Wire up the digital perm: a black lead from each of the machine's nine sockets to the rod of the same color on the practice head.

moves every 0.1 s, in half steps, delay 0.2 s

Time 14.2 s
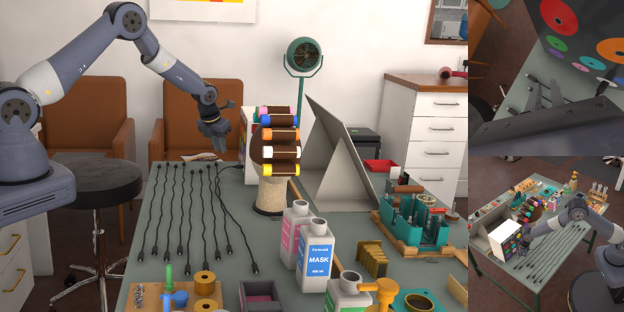C518 R490614615522592532583499445019e426506554

R486514530501462501500
R487518523501462501500
R491520516500462500500
R496520507501462499500
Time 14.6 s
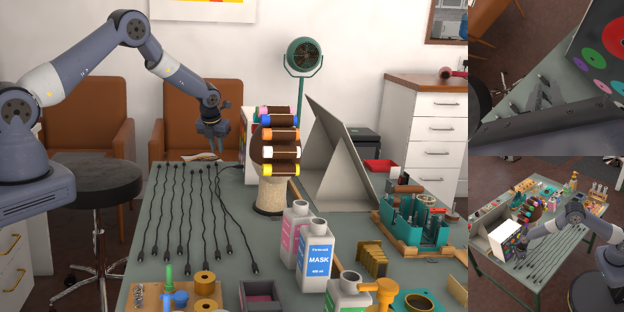C518 R486618622511592537596500473019e428511557

R499518501501466499500
R499510499500480500500
hold
hold
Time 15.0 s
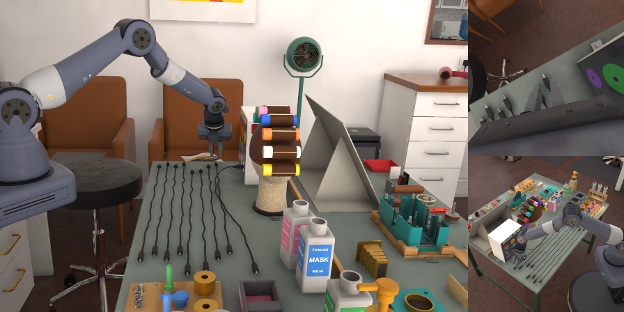C518 R486621623504592539600499492019e431516558

hold
R500520497500484500500
R500540500501470501500
R500542500501474501500
R499528499501486499500
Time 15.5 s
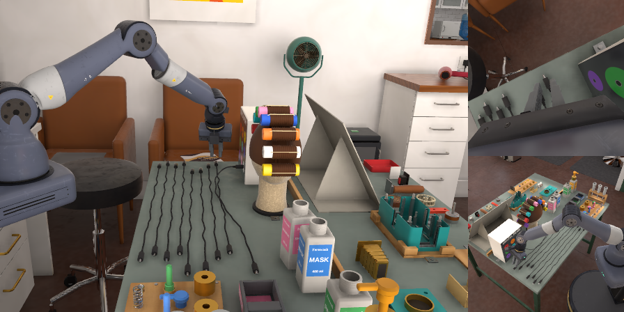C518 R486624623500592539600500500019e433521558

R499514499501494499500
R499506499500498500500
hold
hold
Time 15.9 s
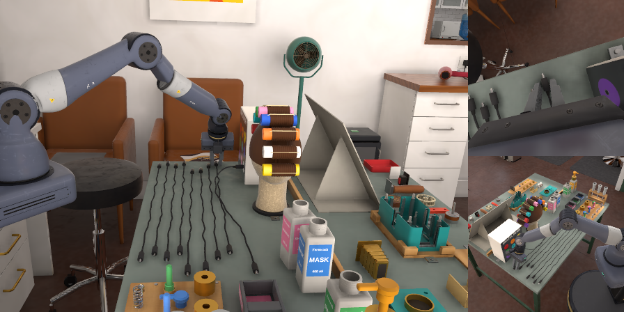C518 R486630623496592539599500510019e435525558

R500498500500500500481
hold
R499498499
hold
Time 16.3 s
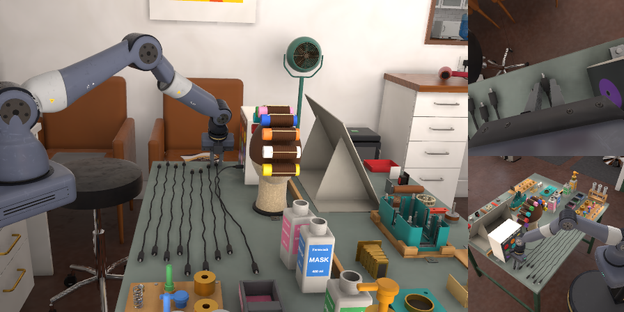C518 R486630623496592539599500510013e435525559

hold
hold
R499490499500516500500
R500482497500532500500
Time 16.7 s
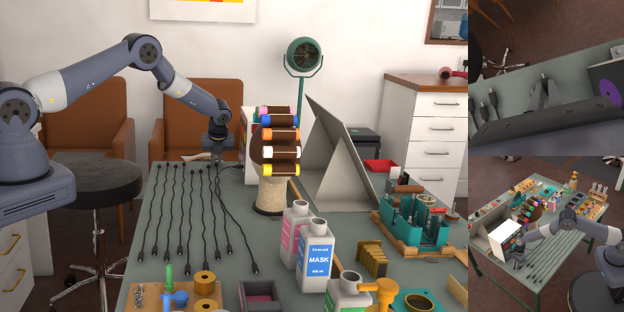C518 R486630623496592539599500510012e435525559

R498476496500538500500
R500474494500538500500
R501470487500538500500
R503472479500538500500
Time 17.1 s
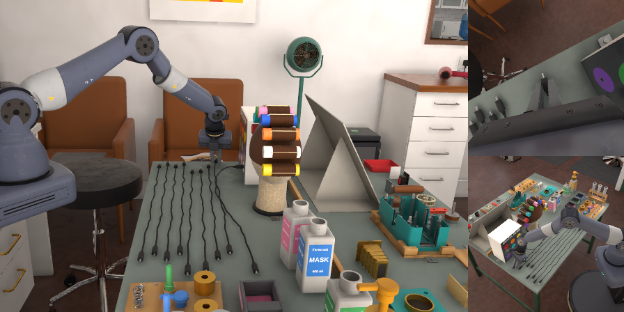C518 R486625622507592538598500481012e432518558

R504474471500538500500
R505480464500538500500
R506482460499538499500
R506486457499538499500
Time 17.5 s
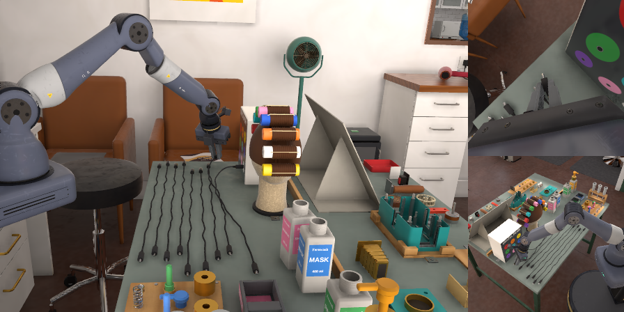C518 R488620616518592535589500454012e428510556

R506490457500538500500
R506492460500538500500
R509494463500538500500
R511494467500538500500
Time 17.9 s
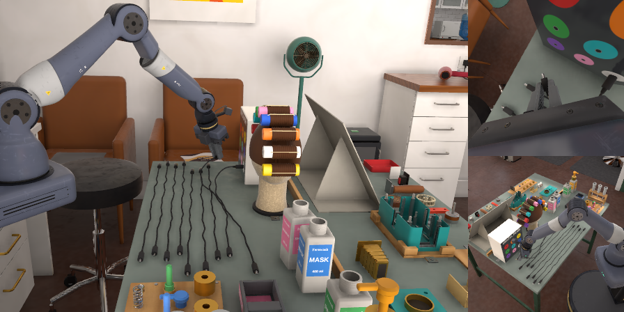C518 R489619608526592529575500433012e426505553

R513498471500538500500
R516498477500540500500
R518500484500538500500
R519502491500538500500
